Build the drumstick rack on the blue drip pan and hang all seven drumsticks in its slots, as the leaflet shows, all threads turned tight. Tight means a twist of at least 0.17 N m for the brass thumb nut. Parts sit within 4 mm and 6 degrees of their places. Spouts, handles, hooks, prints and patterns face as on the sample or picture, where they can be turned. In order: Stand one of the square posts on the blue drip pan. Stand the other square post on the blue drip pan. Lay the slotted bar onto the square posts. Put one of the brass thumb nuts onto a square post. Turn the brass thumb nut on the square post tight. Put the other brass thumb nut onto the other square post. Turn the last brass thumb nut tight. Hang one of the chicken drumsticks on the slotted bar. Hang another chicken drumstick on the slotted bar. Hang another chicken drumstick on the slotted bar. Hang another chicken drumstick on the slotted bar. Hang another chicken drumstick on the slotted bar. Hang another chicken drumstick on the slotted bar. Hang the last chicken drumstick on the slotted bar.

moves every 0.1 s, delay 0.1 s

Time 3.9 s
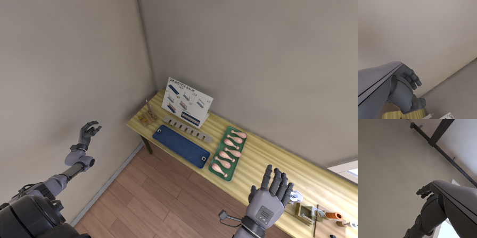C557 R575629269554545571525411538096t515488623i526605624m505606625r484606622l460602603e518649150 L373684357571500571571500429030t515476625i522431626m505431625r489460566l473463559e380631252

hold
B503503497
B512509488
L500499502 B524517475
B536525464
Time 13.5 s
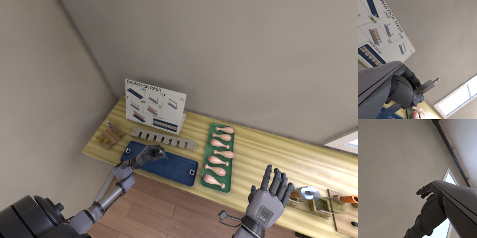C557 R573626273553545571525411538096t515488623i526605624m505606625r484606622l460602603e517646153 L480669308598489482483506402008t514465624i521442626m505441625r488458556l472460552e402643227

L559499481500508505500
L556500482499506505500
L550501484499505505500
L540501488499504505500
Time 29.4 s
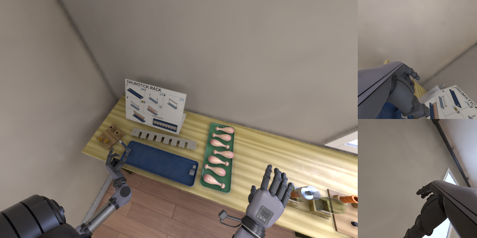C557 R573626273553545572525411538096t515488623i526605624m505606625r484606622l460602603e517646153 L416683315522501598598502478055t515499626i525404627m505453597r489460566l473462559e398636209

Lm500502488
Lm500501494
Lm500500496
hold
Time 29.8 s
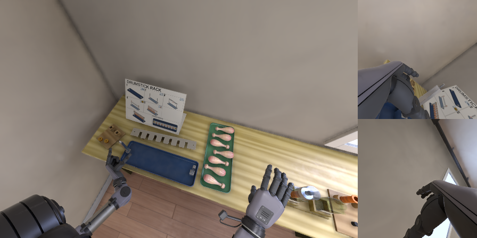C557 R573626273553545572525411538096t515488623i526605624m505606625r484606622l460602603e517646153 L416683315522501598598502478070t515512623i526398626m505457577r489460566l473462559e398636209

hold
L507502495497503504500t500497501i500501500
L516504490495507508500t500495501i500503500
L525507485492512512500t500496501i500502500
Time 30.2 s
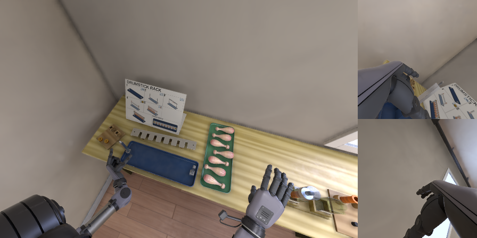C557 R573627273553545572525411538096t515488623i526605624m505606625r484606622l460602603e517646153 L418684313525505597597506475067t515511623i525401626m505456574r489460566l473462559e398635208

L533508484490516516500t500496501i500499499
L537507489491520520500t500497500i500497498
L540506498493524522500
L539504508496526522500t500497501i501494499
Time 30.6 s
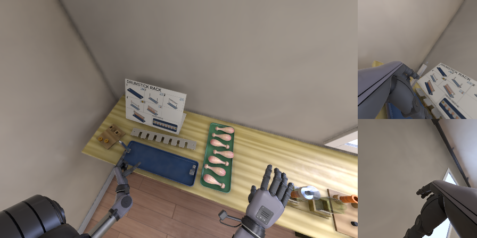C557 R573626273553545572525411538096t515488623i526605624m505606625r484606622l460602603e517646153 L434688308544526586583524450060t515506624i525406628m505456574r489460566l473462559e402633199

L539503516498528523500t500490502i500503501m500500498r500499498l500500499
L538503520500528523500t499500500i501495498m500500501r500499500l500501500
L537502522501527522500t500502499i500499499m500500501r500500501
L538501524503528522500t500504499m500500501l500500501
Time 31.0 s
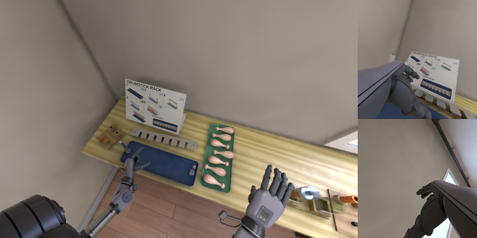C557 R573627273553545572525411538096t515488623i526605624m505606625r484606622l460602603e517646153 L451690314562547563544545423056t515501625i525404627m505456574r489459565l473463559e400635204

L538499524504528521500t500490501i499508502m500500498r500500499l500499499
L538499524505528521500t500501500i500499500m500500499r500500499l500499500
L537498524507528521500t500497500i500503500
L534498523508528521500t500493500i499508500m500500498r500500498l500500498
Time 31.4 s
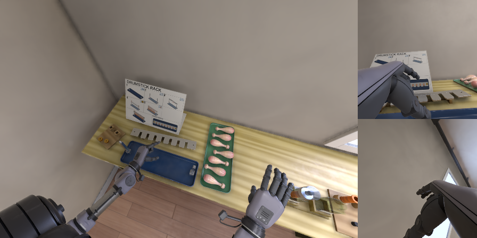C557 R573627273553545572525411538096t515488623i526605624m505606625r484606622l460602603e517646153 L468691323565565540494557418054t515500625i525405627m505456573r489460565l473462559e397639219

L531498522508527521500t501481501i499518501m500500497r500500497
L527499521508527521500t500506499i501495499m500500501r500500501l500501501
L524500521508527521500
L517502522508526521500m500500503
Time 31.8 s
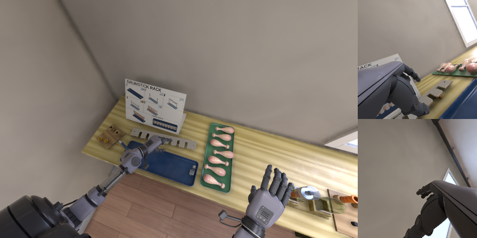C557 R573626273553545572525411538096t515488623i526605624m505606625r484606622l460602603e517646153 L481692332555580524445556438045t515494626i524411627m505456572r489460564l473463558e400643237

L512505523507526522500
L502509522504526522500
L494511523502526522500t500501500
L486510524500526523500
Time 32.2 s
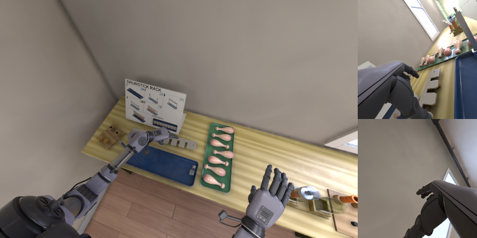C557 R573626273553545572525411538096t515488623i526605624m505606625r484606622l460602603e517646153 L483695341533593514411536472060t515504624i525403626m505456574r489460566l473463560e407645257

L483508523498525522500
L482506519496522518500
L485503513495516513500
L488501507496511509500
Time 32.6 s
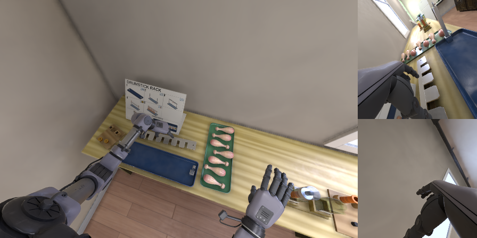C557 R573626273553545572525411538096t515488623i526605624m505606625r484606622l460602603e517646153 L475699350508600503400508505060t515505624i525403626m505456574r489460566l473463560e418642276

L493500504497507505500
hold
L499500501500501501500
hold
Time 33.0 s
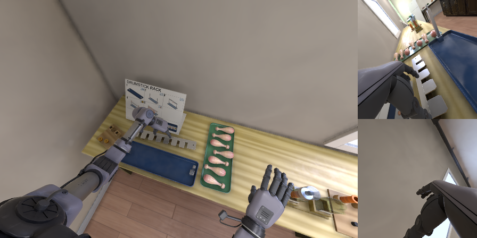C557 R573626273553545572525411538096t515488623i526605624m505606625r484606622l460602603e517646153 L472699352501600500401501514060t515505624i525403626m505456574r489460566l473463560e423639283

hold
L500510500
L500519499
L500518499
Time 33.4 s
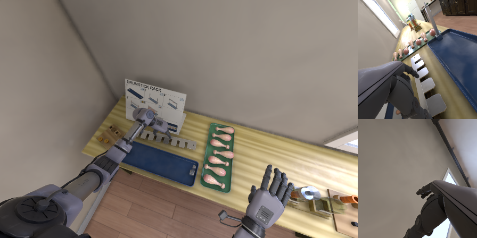C557 R573627273553545572525411538096t515488623i526605624m505606625r484606622l460602603e517646153 L472702352501600500401501514060t515505624i525403626m505456574r489460566l473463560e423640283

L500513500
L499511501
L500511500
L500510500
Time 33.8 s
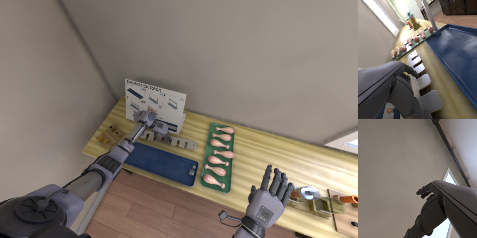C557 R573626273553545572525411538096t515488623i526605624m505606625r484606622l460602603e517646153 L471708352501600500401501514061t515505624i525402626m505456574r489460566l473463560e426640284

L500508500
L500505500
Li500501500
hold
